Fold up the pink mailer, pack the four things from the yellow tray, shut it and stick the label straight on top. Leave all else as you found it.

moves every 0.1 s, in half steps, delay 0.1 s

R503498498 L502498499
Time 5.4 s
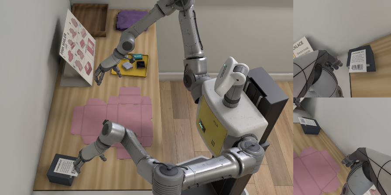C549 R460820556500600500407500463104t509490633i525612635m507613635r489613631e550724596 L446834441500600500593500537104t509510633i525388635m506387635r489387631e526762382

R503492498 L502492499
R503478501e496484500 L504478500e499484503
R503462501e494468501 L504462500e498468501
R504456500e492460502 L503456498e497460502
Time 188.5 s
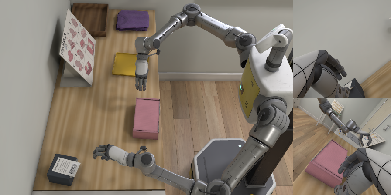C549 R504845568499599486491486401030t515527635i525574635m506574635r489574632e573785653 L453844452427566517564575485026t515471634i524428636m507428635r489428631e588838409

L445516421501504497500
L466506453
L491500485
hold
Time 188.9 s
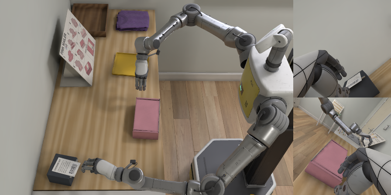C549 R504845568499599486491486401030t515527635i525574635m506574635r489574632e573785653 L444847439428567519565574483026t515471634i524428636m507428635r489428631e582835414

hold
hold
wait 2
L501498502
hold
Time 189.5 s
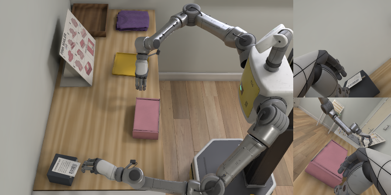C549 R504845568499599486491486401030t515527635i525574635m506574635r489574632e573785653 L444847439428567518565574483026t515471634i524428636m507428635r489428631e582836414

L503496501
hold
hold
L467524508
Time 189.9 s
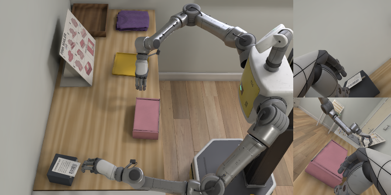C549 R504845568499599486491486401030t515527635i525574635m506574635r489574632e573785653 L444847439428567518565574483026t515471634i524428636m507428635r489428631e582835414

L437548515500502500500
L435544523
L449522520
L463504513
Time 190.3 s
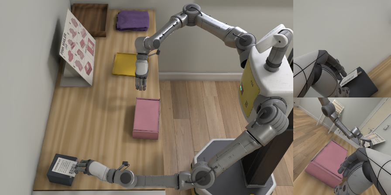C549 R504845568499599486491486401030t515527635i525574635m506574635r489574632e573785653 L433854442428567520565574483026t515471634i524428636m507428635r489428631e571835430

L477496509
L489496505
hold
hold
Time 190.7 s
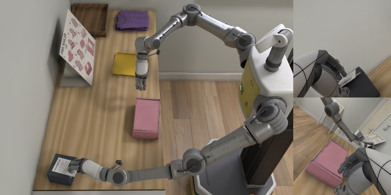C549 R505845568499599486491486401030t515527635i525574635m506574635r489574632e573785654 L427855444428567519564574483026t515471634i524428636m507428635r489428631e562829441

hold
hold
hold
L507494500
L510494501
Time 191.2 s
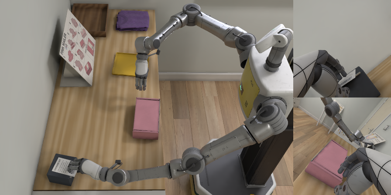C549 R504845568499599486491486401030t515527635i525574635m506574635r489574632e573785654 L426855444428567519565574483026t515471634i524428636m507428635r489428631e562829441

hold
hold
hold
L506494499t500498500i500503500m500502500r500502500
L506492499t501496500i500506500m500505500r500504500
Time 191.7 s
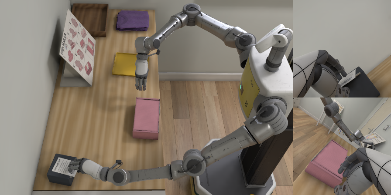C549 R504845568499599486491486401030t515527635i525574635m506574635r489574632e573785654 L427855444428567519565574483026t515471634i524428636m507428635r489428631e563830440

Lr500504500
L508494498t501496500i500506500m500505500r500504500
L508494498i500506500m500505500r500504500
Lt500497501i500506500m500505500r500504500
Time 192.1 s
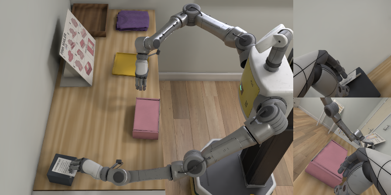C549 R504845568499599486491486401030t515527635i525574635m506574635r489574632e573785654 L427855444428567519565574483017t516467634i524434636m507433635r489432631e564830438

L506496499t500497501i500506500m500505500r500504500
Lt501496500i500506499m500505500r500505500
L507498500t501494500i500506500m500505500
Lt501494500m500505500r500505500
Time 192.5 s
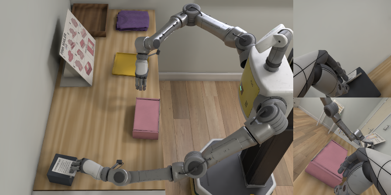C549 R504845568499599486491486401030t515527635i525574635m506574635r489574632e573785654 L428854443428567519565574483007t516463635i525442636m507439635r489437631e565831437

Lt501494500i500501500m500504500r500505500
Lt501495498i500505498m500501499r500506500
Lt501489496i499507497m500502498r500507500
Lt502482493i498509496m499504497
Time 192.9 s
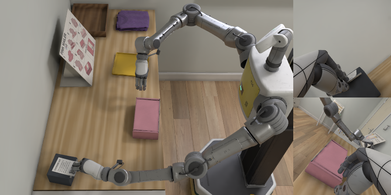C549 R505845568499599486491486401030t515527635i525574635m506574635r489574632e573785653 L428854443428567519565574483001t516461636i525445636m507443636r489444631e565831437

L504496500t502479492i498509496
L504484500t502480493i498508497r500503499
L503472501t502481493
L501466502t502482494r500504498
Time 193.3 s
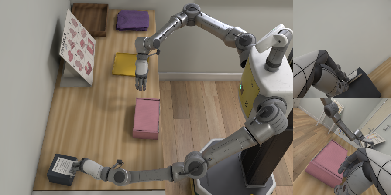C549 R504845568499599486491486401030t515527635i525574635m506574635r489574632e573785653 L428853443428567519565574483000t517460634i525447635m506445634r489447632e565831437

L500462500t501483494
L494456501t501484494
L492452502t501484494m500504498r500501500
L495448503t501485494
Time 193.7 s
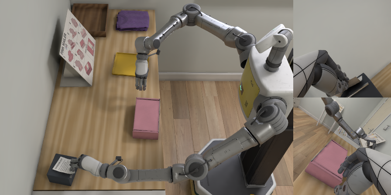C549 R505845568499599486491486401030t515527635i525574635m506574635r489574632e573785654 L427846444428567519565574483000t517458634i525447635m506444634r489451630e564828433

L497444502t500485494
L500440500t500485494
L503444501t500484494
L504464500t500484494
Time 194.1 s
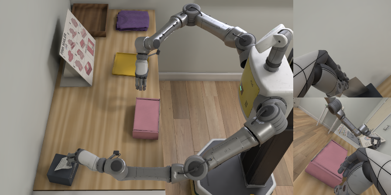C549 R504845568499599486491486401030t515527635i525574635m506574635r489574632e573785654 L425834444428567519565574483000t517458634i525448635m506444634r489451630e563821428

Lt500485494
Lt500485494
L502498499t500485494
Lt500484494
